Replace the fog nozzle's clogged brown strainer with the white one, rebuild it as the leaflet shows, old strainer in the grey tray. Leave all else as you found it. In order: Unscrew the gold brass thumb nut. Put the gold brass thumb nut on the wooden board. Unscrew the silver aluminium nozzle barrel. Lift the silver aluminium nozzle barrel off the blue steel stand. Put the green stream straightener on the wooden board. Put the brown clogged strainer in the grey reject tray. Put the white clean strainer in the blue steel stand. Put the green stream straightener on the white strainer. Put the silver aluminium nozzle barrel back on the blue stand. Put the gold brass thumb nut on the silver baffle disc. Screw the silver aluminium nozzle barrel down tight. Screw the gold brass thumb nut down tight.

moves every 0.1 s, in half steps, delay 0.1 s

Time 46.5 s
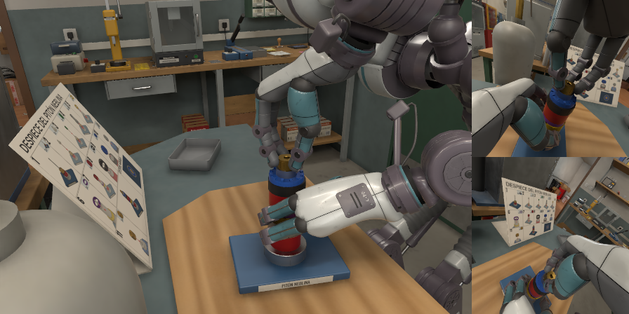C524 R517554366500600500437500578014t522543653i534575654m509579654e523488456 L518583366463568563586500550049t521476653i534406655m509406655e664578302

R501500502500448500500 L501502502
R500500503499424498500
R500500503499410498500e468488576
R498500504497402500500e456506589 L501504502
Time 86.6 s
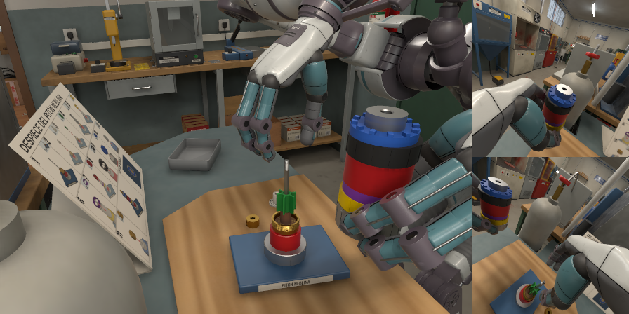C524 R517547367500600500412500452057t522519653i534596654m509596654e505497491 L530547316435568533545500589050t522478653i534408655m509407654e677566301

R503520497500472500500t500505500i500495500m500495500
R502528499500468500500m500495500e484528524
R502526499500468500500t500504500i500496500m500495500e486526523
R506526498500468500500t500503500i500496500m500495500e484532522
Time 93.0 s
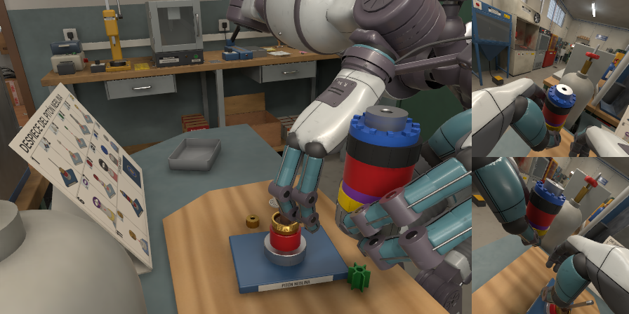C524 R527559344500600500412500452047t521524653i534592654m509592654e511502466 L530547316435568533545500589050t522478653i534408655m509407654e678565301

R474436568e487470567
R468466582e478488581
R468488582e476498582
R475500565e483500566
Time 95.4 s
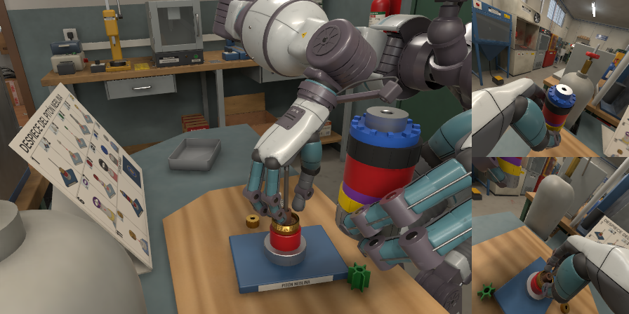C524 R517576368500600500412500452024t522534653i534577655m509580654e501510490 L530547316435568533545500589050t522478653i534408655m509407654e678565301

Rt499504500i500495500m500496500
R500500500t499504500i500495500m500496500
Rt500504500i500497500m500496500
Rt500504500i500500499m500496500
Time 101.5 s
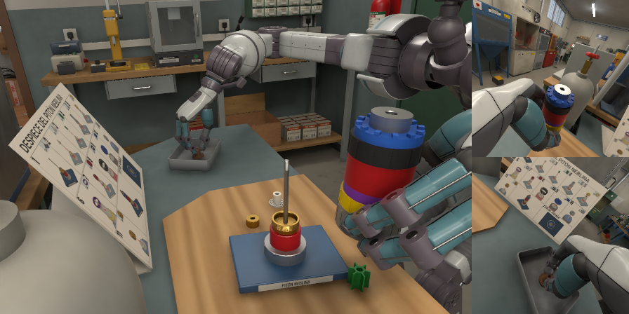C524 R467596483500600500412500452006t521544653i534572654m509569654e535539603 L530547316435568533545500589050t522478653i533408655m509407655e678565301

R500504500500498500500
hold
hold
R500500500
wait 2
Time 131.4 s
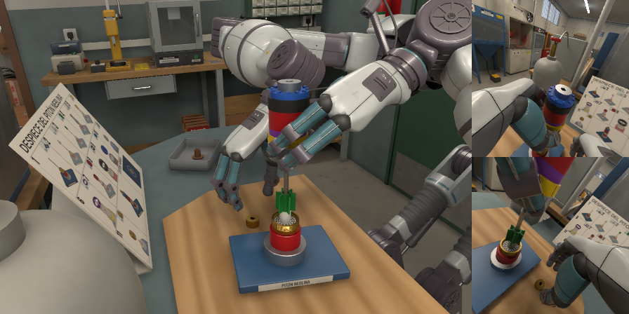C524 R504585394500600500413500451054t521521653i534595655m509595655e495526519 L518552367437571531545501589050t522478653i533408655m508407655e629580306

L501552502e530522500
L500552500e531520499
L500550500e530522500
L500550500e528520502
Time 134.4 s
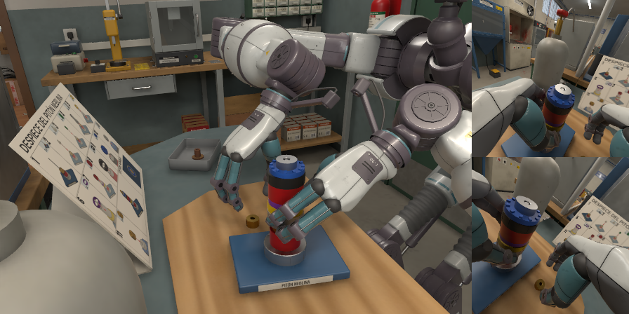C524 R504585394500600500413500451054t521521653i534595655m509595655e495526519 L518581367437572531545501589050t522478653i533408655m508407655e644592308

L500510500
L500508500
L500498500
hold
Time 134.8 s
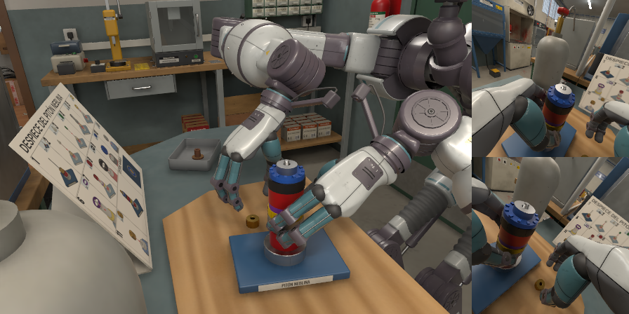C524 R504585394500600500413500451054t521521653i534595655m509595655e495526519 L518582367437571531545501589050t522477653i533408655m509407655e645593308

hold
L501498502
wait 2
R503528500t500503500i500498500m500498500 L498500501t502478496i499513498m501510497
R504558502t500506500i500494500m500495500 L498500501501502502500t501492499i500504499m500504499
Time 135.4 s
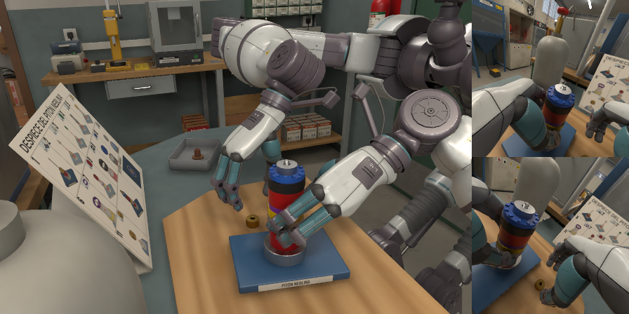C524 R504585394500600500413500451054t521521653i534595655m509595655e495526519 L518582367437572531545501589050t522477653i533408655m508407655e645593308

R501568502t500506500m500494500e496534495 Lt500501500i500499500m500499500
R500554500t500505500i500494500m500495500e497524497 L500500503500498500500
R501530502t500505500i500494500m500494500 Li500499500m500499500
Rt500504500i500494500m500495500 L498500501t500501500
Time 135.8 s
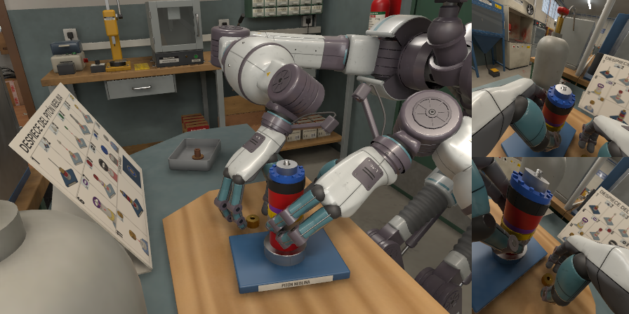C524 R505597394500600501413500451042t521527654i533589655m509589655e494532518 L518582367437571531545501589053t522479653i533406655m508406655e645593308

Rt500505500i500494500m500494500 L497502500503500503500t500503500i500498500m500498500
R500502500t500505500i500494500m500494500 L490502498507500508500t500507500i500494500m500494500
Rt500505500i500494500m500494500 L479502489t500509500i500490500m500489500
Rt500505500i500493500m500494500 L477502477t500509500i500489500m500489500
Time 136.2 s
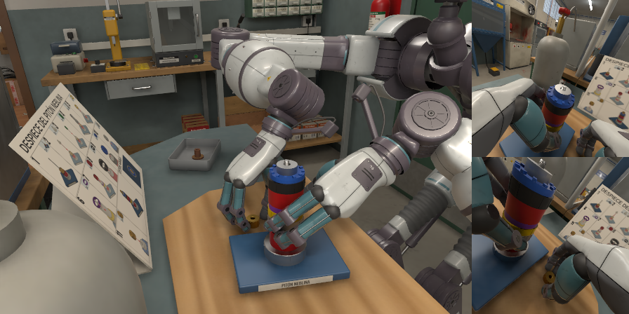C524 R505598394500600500413500452029t522533654i534582655m509581655e494533518 L516582367435568533545500589062t521484653i533402655m508401655e646595309

Rt500505500i500493500m500494500 L502500469t500510500i500490500m501490500
Rt500505500i500492500m500494500 L532500461t500506500e564470481
Rt500501500i500492499m500494500 L536498450e577462478
Ri499490498m500499499 L522500443e568464483
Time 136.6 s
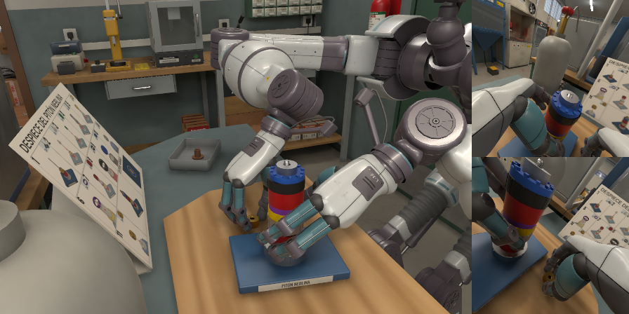C524 R504598394500600500412500452018t522537654i534577656m509575655e494533518 L518582360435568533545500589089t522499653i533391655m509390655e656590306

Rt500508498i499495498m500497498 L495500443t499495501e539478490
Rt501516496i498494498m499496498 L482502446t500493501e519486494
Rt502517496 L505502461t502491501e534478494
Rt502517496i499493498m499495498 L535502485t504490501e552472492
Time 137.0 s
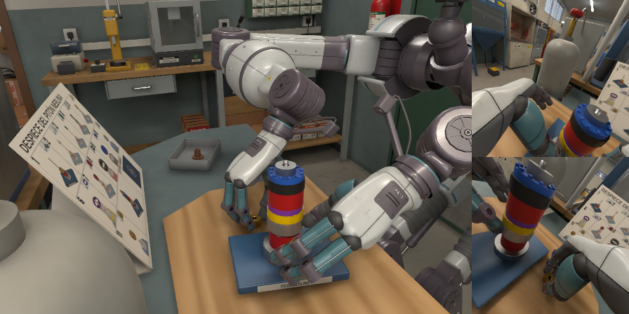C524 R505598394500600500413500451017t521537654i534574655m509573654e494533518 L519582350435568534546500589091t518501653i533390655m509389655e661586305

Rt503518495i499492497m500494497 L543500537498498501500t502495500e524492497
Rt503519494i499491497m500493497 L527502583t501500500e470528508
L482502598t500502500e407560521
Ri498490497 L446502584e375568530
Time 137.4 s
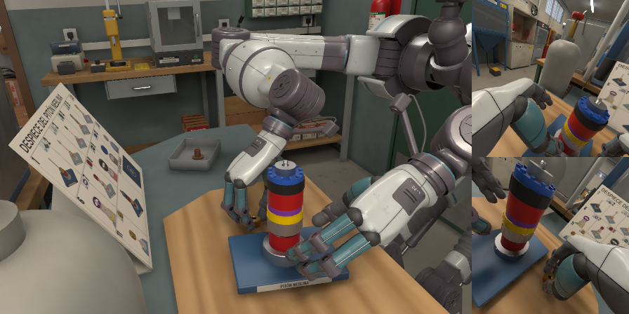C524 R505598394500600500413500451015t522539653i535575655m509573654e494533518 L526582356434568533545500589082t521492653i533390655m509389655e665585305

Rt500517495 L436502533e407540521
L450500483
L490498461
L525498462
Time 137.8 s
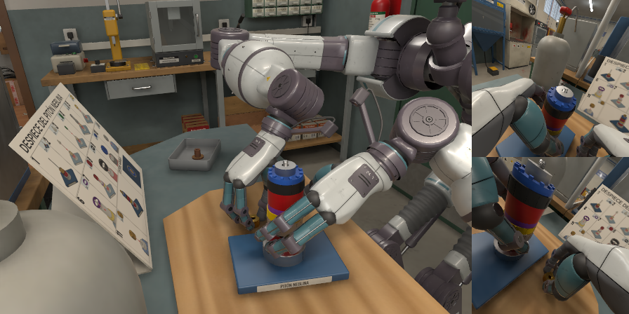C524 R505598394500600500413500451014t522539653i535574655m509573654e494533518 L514583363435568533545500589086t521496653i533390655m509389655e648594308

L533498455
L522500449t500494500
L499500445t501492501
L487500445t502491501e525478492
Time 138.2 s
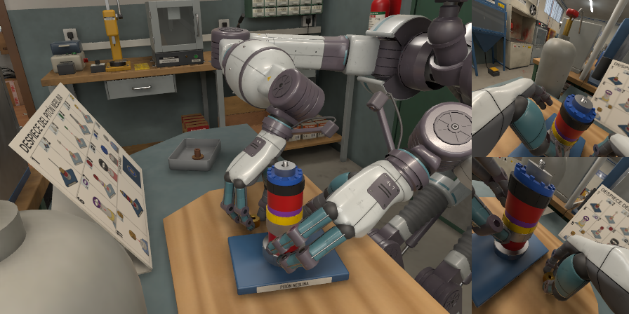C524 R505598394500600500413500451014t522539653i535574655m509573654e494533518 L519582354435568533545500589090t519500653i533390655m509389655e660588306

L507500459t503489501e539470490
L536502484t505490501
L544502535t502496500
L527502580t500502500
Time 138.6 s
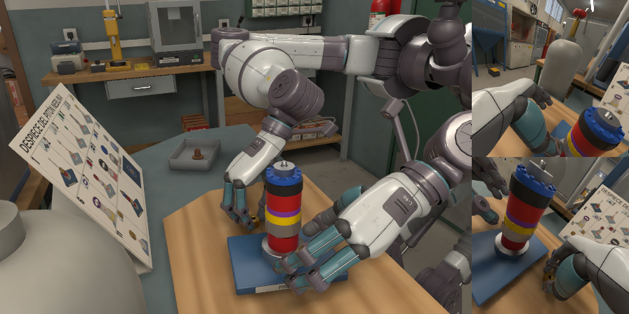C524 R505598394500600500413500451014t522539653i535574655m509573654e494533518 L522583348435568533545500589081t521491653i533390655m509389655e667583304

L484504597t500504500e408560520
L446502584e375564527
L437500534t500502500e407538521
L450500483e464508508
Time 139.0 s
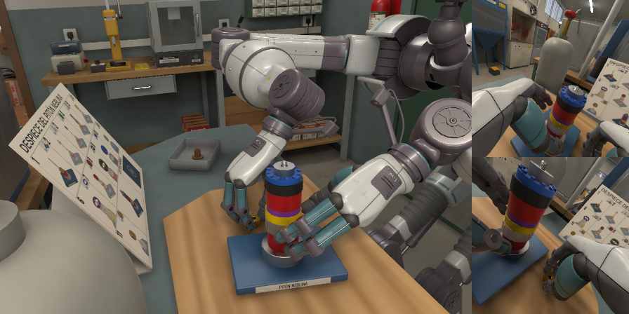C524 R505598394500600500413500451014t522539653i535574655m509573654e494533518 L520583365434568533545500590083t522493653i533390655m509389655e652593308

L490498461e517488493
L524498463e552476484
L532498458t499498500
L522500449t499496500
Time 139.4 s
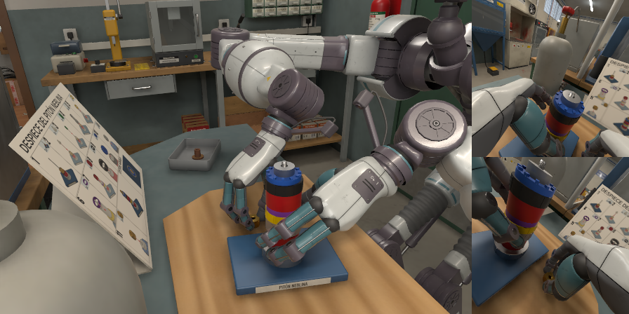C524 R505598394500600500413500451014t522539653i535574655m509573654e494533518 L517583359435568533545500589088t522498653i533390655m509389655e655591306

L501500443t499495500
L488502444t500493501
L510502460t502491501
L536502484t503491501
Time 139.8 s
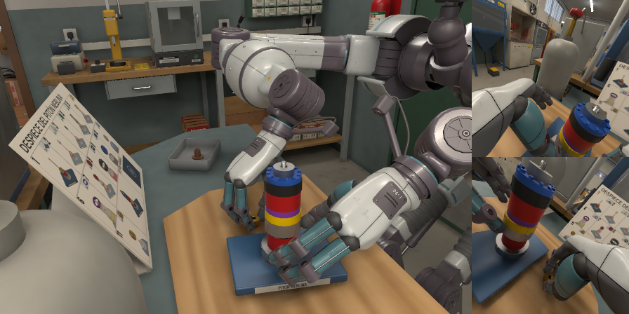C524 R505598394500600500413500452014t522539653i535574655m509573654e494533518 L518582350435568533545500589089t518499653i533390655m509389655e661587305

L544502535t502497500e527488497
L527502583t501502500e471522507
L485504598e408558520
L446502584e376566529
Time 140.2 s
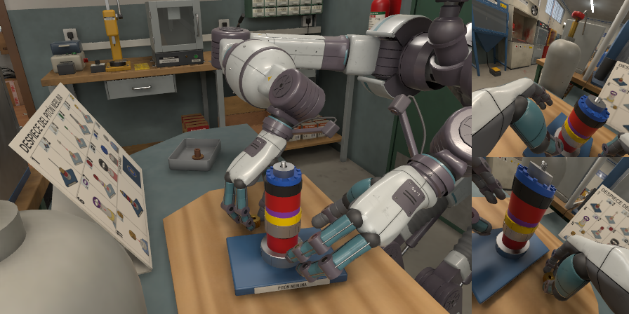C524 R505598394500600500413500451014t522539653i535574655m509573654e494533518 L525583356434568533545500589082t521492653i533390655m509389655e665586305

L436500533t500501500
L450500483
L491500463
L525498462
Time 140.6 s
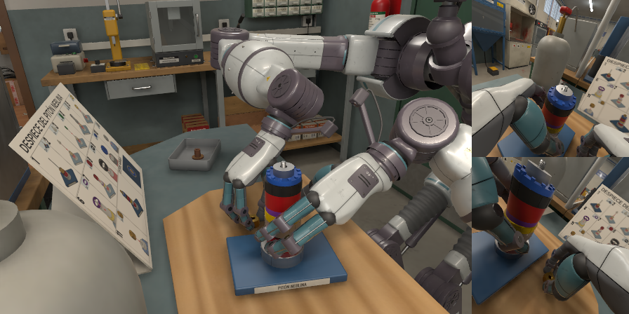C524 R505598394500600500413500451014t522539653i535574655m509573654e494533518 L514583364435568533545500589084t522494654i533390655m509389655e647595309

L532498458
L520500450e562466483
L499502445t499496500e542470487
L488500444
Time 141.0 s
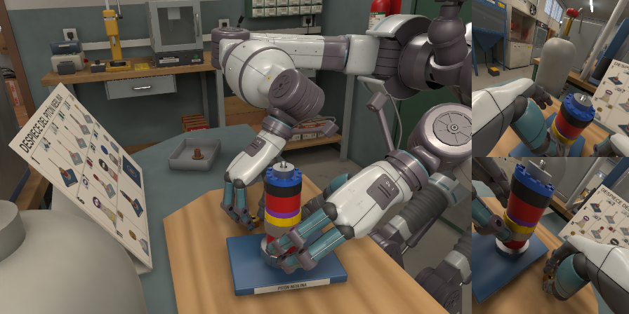C524 R505598394500600500413500452014t522539653i535574655m509573654e494533518 L519583356435568533545500589088t522498653i533390655m509389655e658590306

L510502460t501493501
L536502477t502493501
L535500491t501497500
Lt501501500
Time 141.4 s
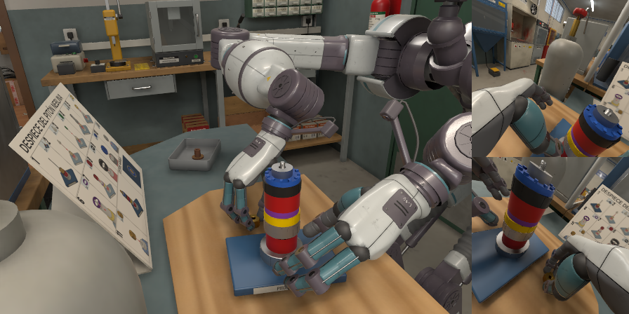C524 R505598394500600500413500451014t522539653i535574655m509573654e494533518 L522583347435568533545500589083t521493654i533390655m509389655e667584304

hold
hold
hold
hold
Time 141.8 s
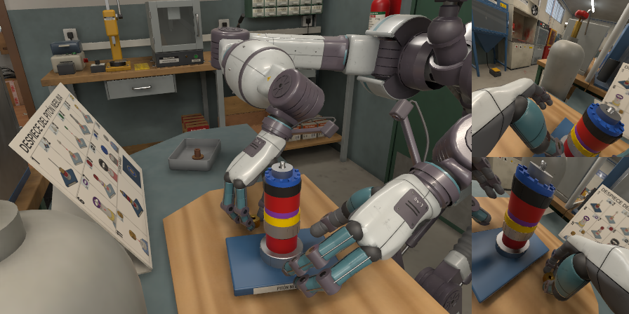C524 R505598394500600500413500451014t522539653i535574655m509573654e494533518 L523583347435568533545500589084t522494654i533390655m509389655e669583304

R499476498 L502500538
R500448497 L499502578e448540508
R500422494500496500500 L474502595e402558519
R503410492500494500500 L447498582e378562528
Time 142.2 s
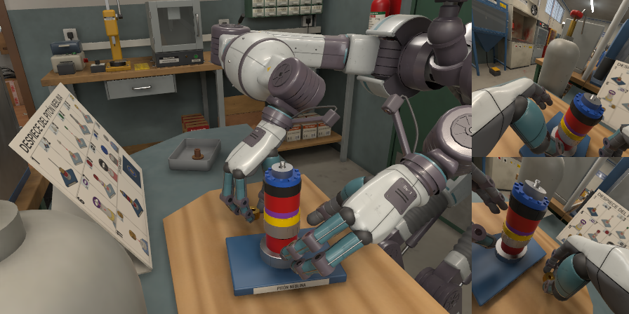C524 R505591394500600500413500451014t522539653i535574655m509573654e494531518 L523583357434568533545500589084t522494654i533390655m509389655e664587305

R504404486500492500500 L437498531e409538521
R507404483500492500500 L450500480e466508506
R510402481500492500500 L490500461e520488493
R511402479500492500500 L527498461e553478485
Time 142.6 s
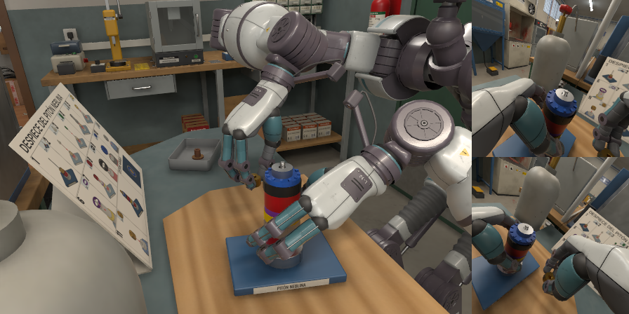C524 R506571391500600500416500446014t522539653i535574655m509573654e496520517 L512583362435568533545500589089t522498653i533390655m509389655e646595309

R508404482500492500500 L533498453t499493500e566472482
R509408476500492500500 L521500445t500491501e561470484
R516428457500490500500 L498500440t500488501e540474488
R524454436500490500500 L485502441t503486501
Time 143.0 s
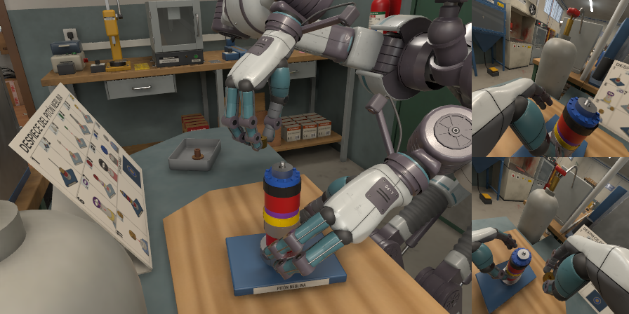C524 R509550386499600500419499441014t522539653i535574655m509573654e498510514 L518582353435568533545500589093t518503652i533390655m509389655e657590306

R527484425500490500500e509482431 L506504455t506485501
R527506428500492500500e509490431 L532506482t508486501
R525512446499494498500 L542502535t504496501
R521506463t499517495i497490497m500494498 L530500583t500504500
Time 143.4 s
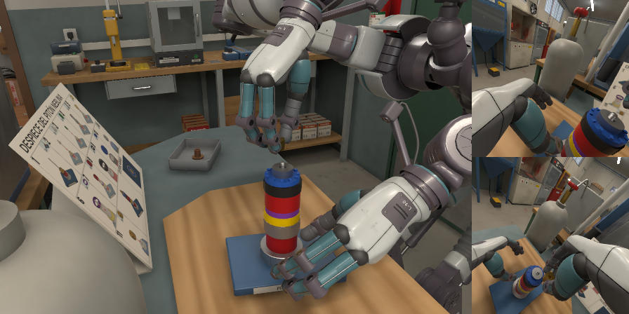C524 R515548371500600501423500436014t522539653i535574655m509573654e500506500 L521583347435568533545500589078t522488653i533390655m509389655e665584304

R508502482 L487500600t499506500
L446500584t499505500e381560528
L436502533e411532520
L450500483e464506505
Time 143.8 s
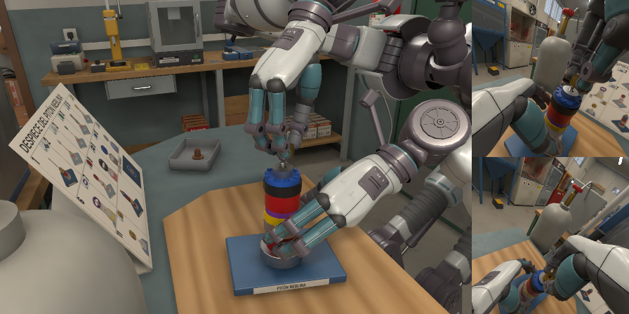C524 R516548368500600500424500435014t521539653i534574656m509573655e501507495 L516583365434568533545500589084t522494653i533390655m509389655e651594308

L493498461
L527496461
R502498499 L531496454t499493500
L520500447t500490501
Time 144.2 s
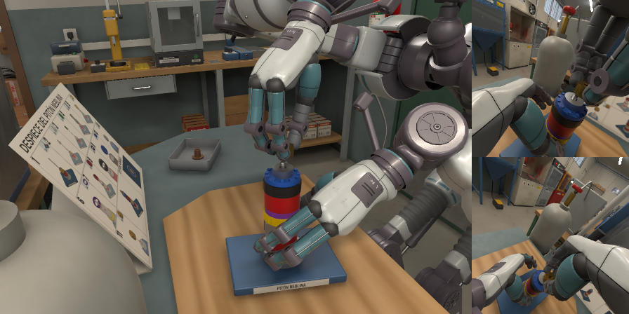C524 R517548368500600500424500435014t521539653i534574656m509573655e501507495 L515583358435568533545500589093t521502653i533390655m509389655e651593308

L499500442t501487501
L485502441t504486501e525478492
L504504456t506485501
L534504484t509486501
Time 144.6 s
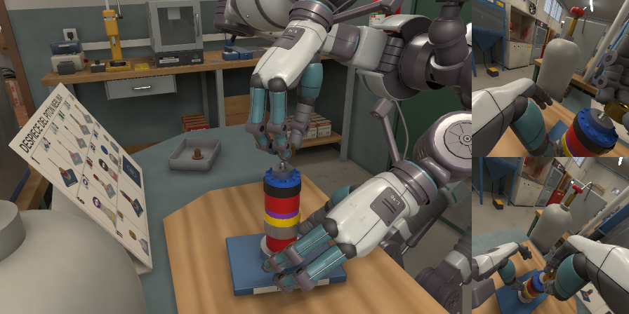C524 R517548367500600500424500435014t521539653i534574656m509573655e501507495 L517583347435568534546500589087t516497652i533390655m509389655e660587305

L543502537t503497501
L530500583t500504500
L488502598t499506500e414554520
L448502583t499505500e382558526
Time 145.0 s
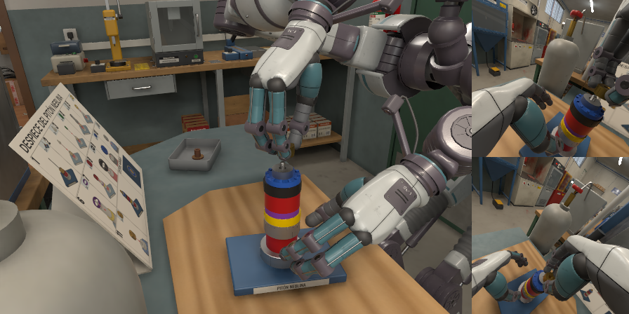C524 R517548368500600500424500435014t521539653i534574656m509573655e501507495 L523583357434568533545500589081t522491654i533390655m509389655e664587305

L436502533t499503500e411536520
L450500483e463508506
L491496463
L527496461
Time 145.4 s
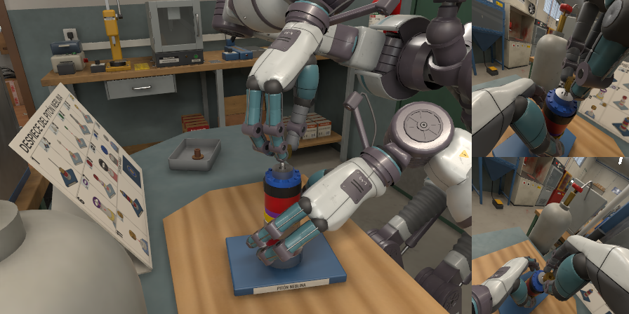C524 R516549368500600500424500435014t521539653i534574656m509573655e501507495 L512584362435568533545500589088t521498653i533390655m509389655e646595309

L531498454t500494501
L521500445t501491501
L498500440t501487501
L487500442t503485501e522478491
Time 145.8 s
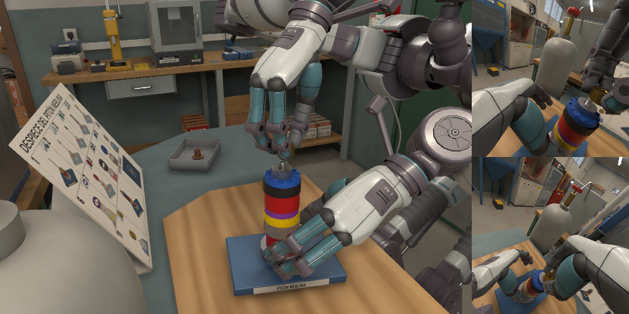C524 R517548368500600500424500435014t521539653i534574656m509573655e501507495 L518583353435568533545500589094t518504652i533390655m509389655e657590306

L506504458t506483501e536474490
L534506484t508485501e552472492
L543502537t503496501e526494499
L529498581t500505500e473526508
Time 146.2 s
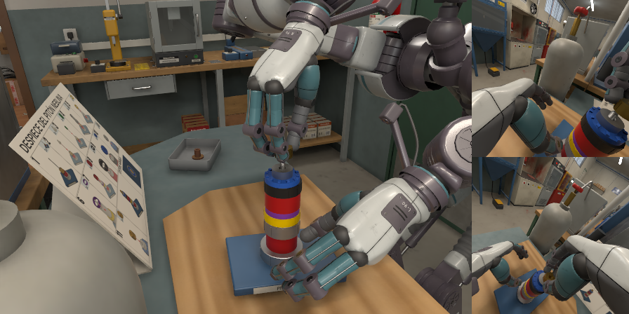C524 R516549367500600500424500435014t521539653i534574656m509573655e501507495 L521584347435568533545500589077t522487653i533390655m509389655e666585304

L487500597t499507500e412558521
L448502583e379564529
L436502533e409538521
L450500483t500501500e464508508
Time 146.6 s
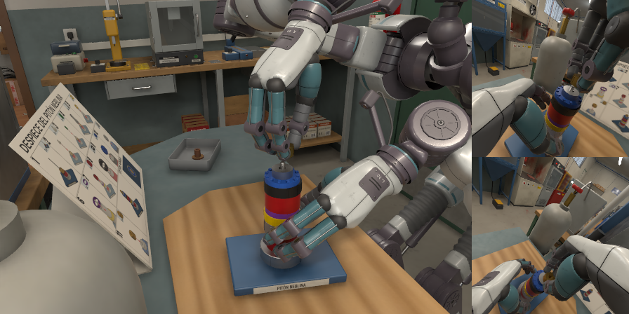C524 R516548368500600500424500435014t521539653i534574656m509573655e501507495 L516584365434568533545500589084t522493653i533390655m509389655e651594308

L491496463e517488493
L528498462e553478485
L531498454e565470483
L519498446t500491501e562470483
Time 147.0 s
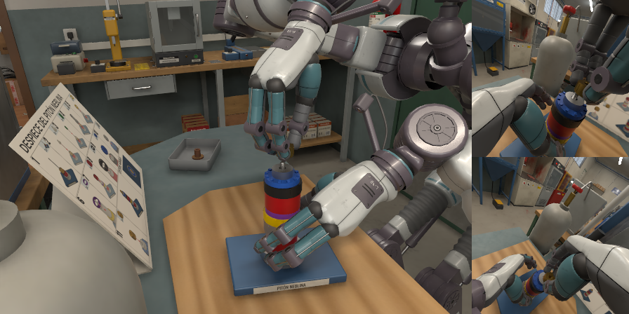C524 R517548368500600500424500435014t521539653i534574656m509573655e501507495 L516584358435568533545500589092t522502653i533390655m509389655e651593308

L498500440t500488501e540476488
Rt501517495i498489496m500493497 L485502441t503486501e523484493
L504504456t505484501e533480492
L534506484t508485501
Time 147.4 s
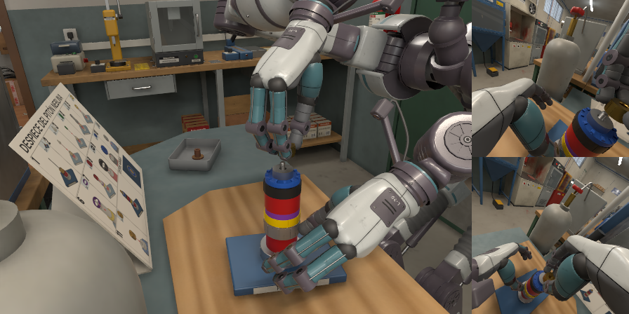C524 R517548367500600500424500435014t521539653i534574655m509573655e501507495 L517583347435568534546500589088t517498652i533390655m509389655e661587305

L542502535t504496501
L529496581t500504500
L488500598t499507500e414554520
L448502583e381560528
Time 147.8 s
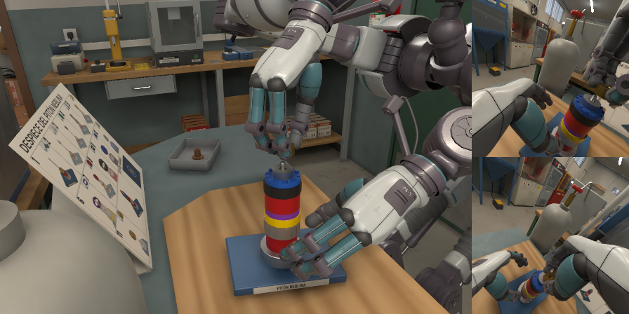C524 R517548368500600500424500435014t521539653i534574655m509573655e501507495 L523583357434568533545500589081t522490654i533390655m509389655e664587305

L436502533e409536521
L450500483e463506506
L491496463
L527498461
